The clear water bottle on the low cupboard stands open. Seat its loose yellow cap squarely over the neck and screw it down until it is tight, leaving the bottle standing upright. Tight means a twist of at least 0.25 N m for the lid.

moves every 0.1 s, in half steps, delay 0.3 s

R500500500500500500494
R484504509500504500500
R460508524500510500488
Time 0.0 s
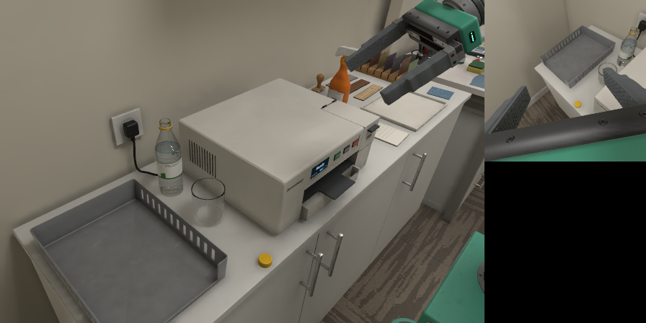C535 R550557386422560484478498598110e648530335

R433516539500516500500
R413520550500520500483
R404524555500524500500
R403526557501526502495
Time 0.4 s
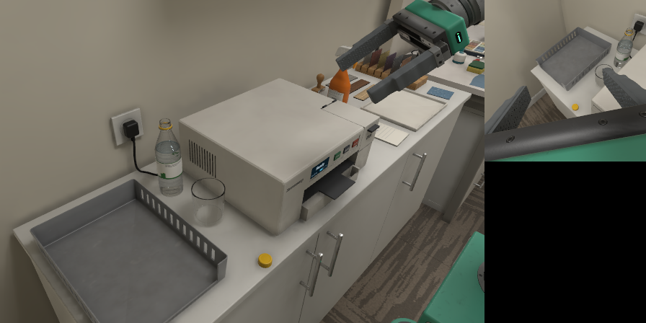C535 R542558391421560488484499599099e650529338

R405528557501526502500
R405528557501526502494
R405532557501526502500
R405534557501526502494
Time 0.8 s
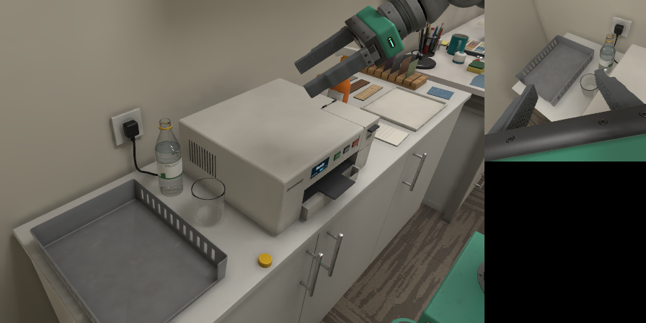C535 R523563402420561500500499600086e648528349

R407538556501526502500
R407540556501526502494
R406542554501526502500
R406544554503526501494
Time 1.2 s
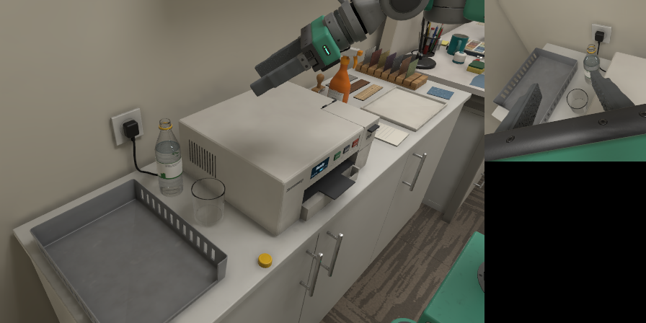C535 R504571413422561513517500599074e637527359

R410548553503524501500
R412554552501524502500
R414560552501524504500
R417564549501520504500
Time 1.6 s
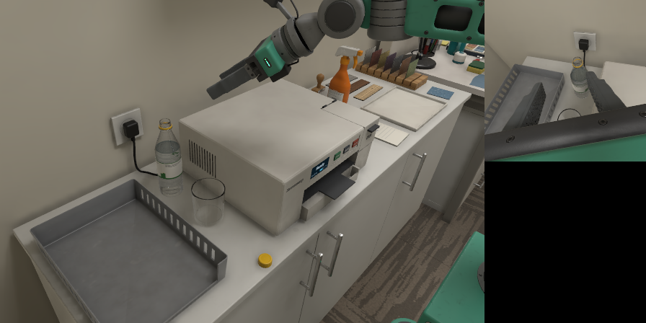C535 R485580424425561526533500594062e620531367

R431560540501512502500
R447552530501506502500
R466534518
hold
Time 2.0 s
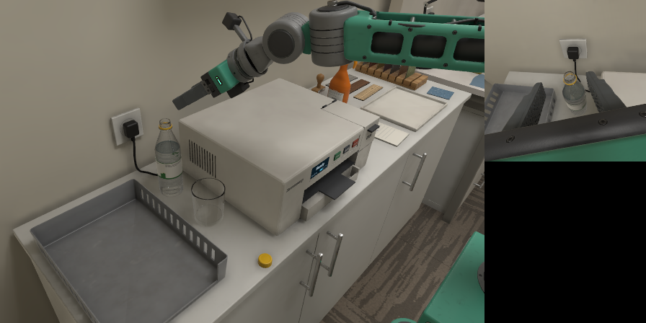C535 R469592434429561535545500589062e602539373

hold
hold
hold
R484518509500500500494
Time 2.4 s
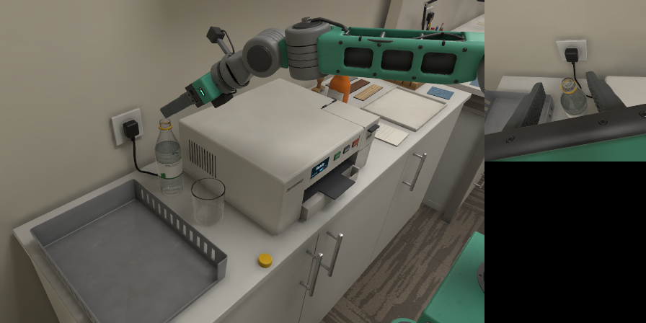C535 R465596436429560536546500589062e597543374

R470536516
R463550521
R468542517
R477532512
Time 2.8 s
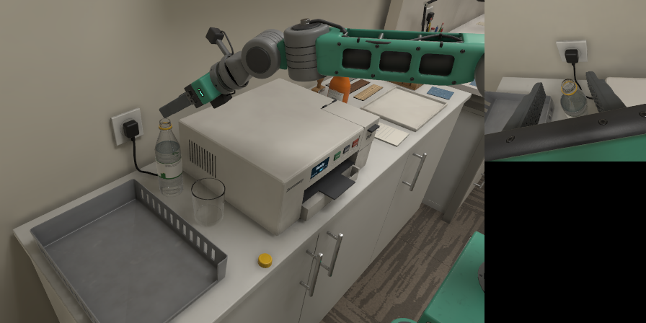C535 R462600438429560536546500589062e594545376

R484526508502500499486
R491514505
R497508503
hold
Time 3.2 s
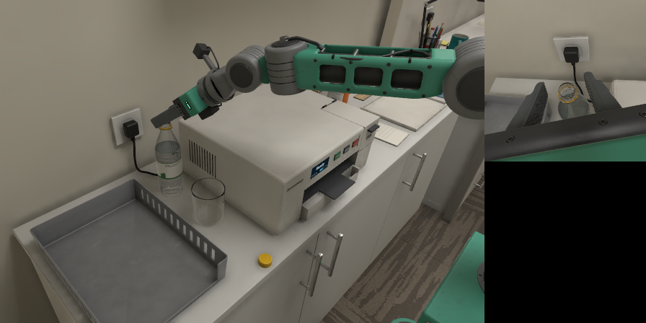C535 R456607441429561536546500589047e588551379

hold
hold
R500500500500500500460
R500500500500500500460
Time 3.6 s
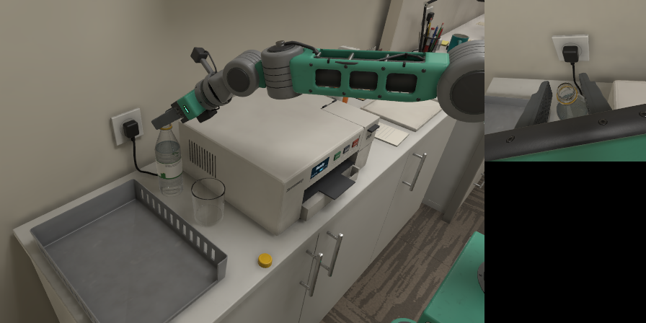C535 R456608441429560537546499589042e588552379

R500500500500500500460
hold
R500500500500500500467
hold
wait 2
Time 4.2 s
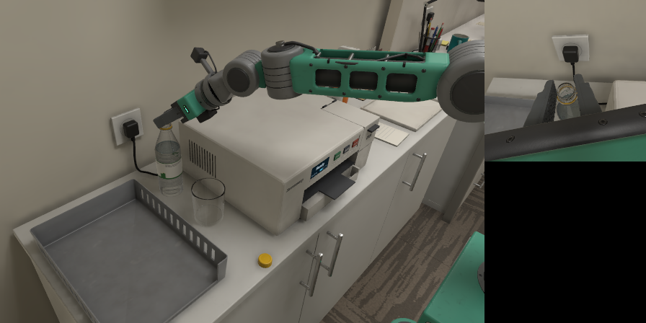C535 R456608441429560537546499589025e588552379

hold
hold
R500486500
R500472500
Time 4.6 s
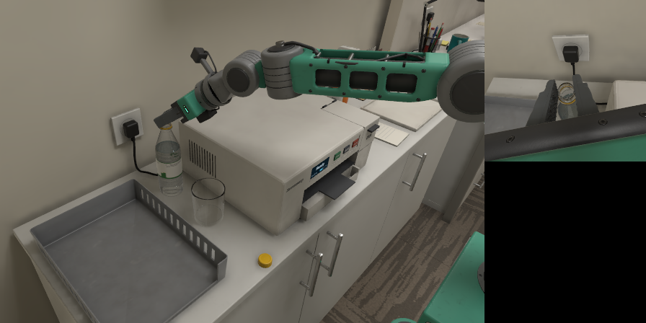C535 R456608441429560537546499589024e588552379

R500444500
R502426499
R504406494
R512398485
R526398470
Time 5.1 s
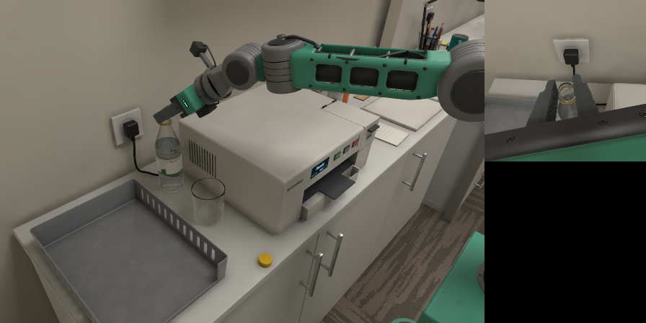C535 R456602441430561537546499589024e589550378

R540414455
R554440440
R565462430
R571482422
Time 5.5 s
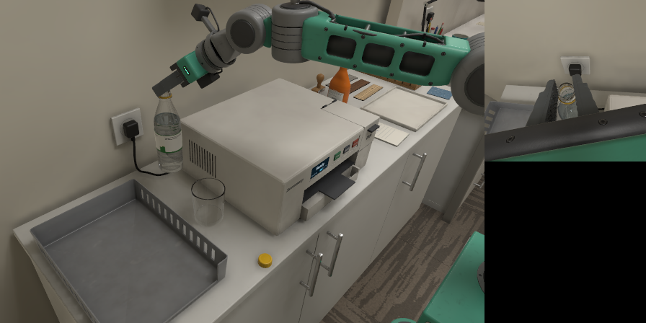C535 R459583437430561537546499589024e595544374

R573492421
R573502421
R573500421
R573500421
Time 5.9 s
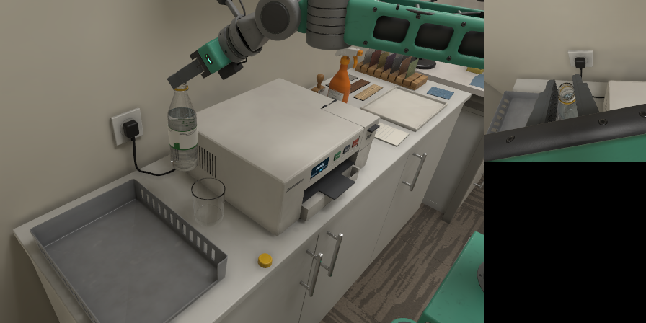C535 R472576422429560537546499589024e610534365

R572502419
R571512422
R566528427498500501500
R551556445
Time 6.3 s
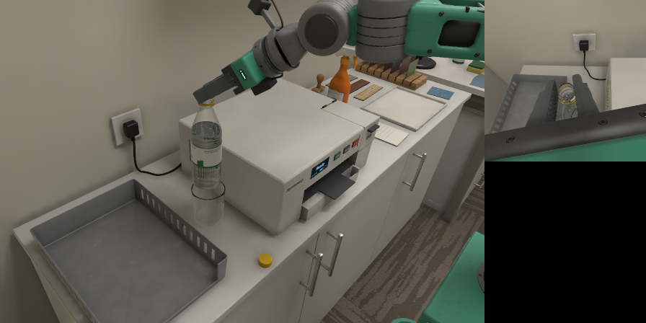C535 R487576406429560537546499589024e627529359

R535580461
R519592481
R508582491
R502566499
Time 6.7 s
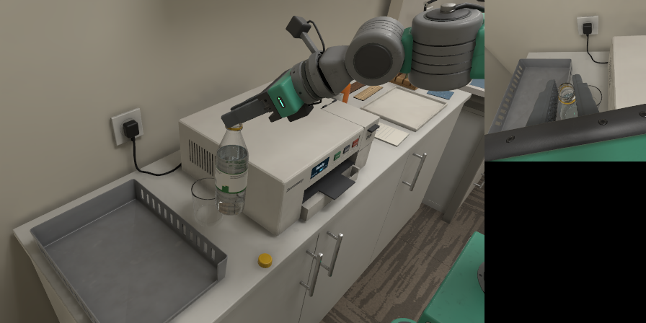C535 R499584393429560537546500589024e638528357

R502552499
R502528499
hold
hold
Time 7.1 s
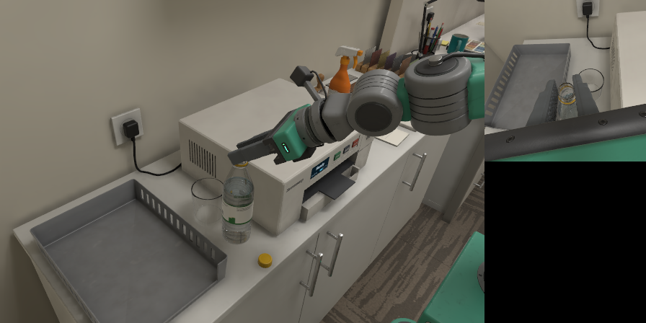C535 R500600392429560536546500589024e635529357

hold
hold
R501510502
R503522501
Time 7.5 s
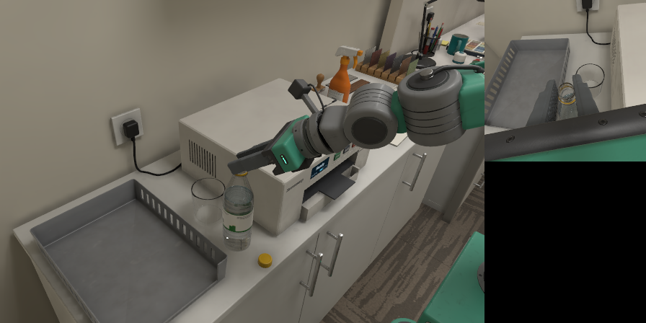C535 R500602391429560536546500589024e634529357

R502528499
R502520499
R502514499
R502510499
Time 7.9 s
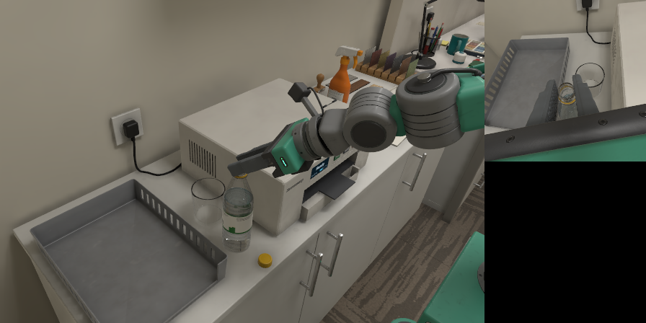C535 R500605392429560536546500589024e633529357

hold
hold
hold
R501502502500500500536
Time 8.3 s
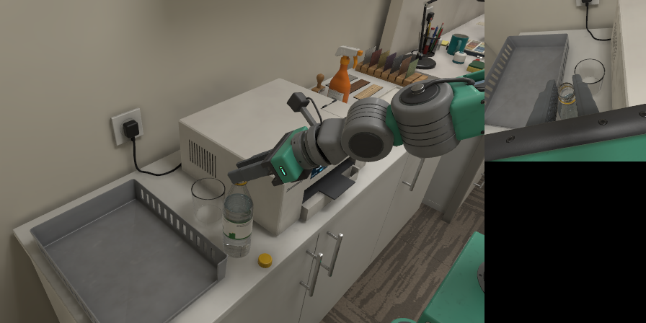C535 R500608392429560537546500589024e632529357

R504498499501500497500
R525490487503498489500
R549480475508494480500
R559482470516486480500
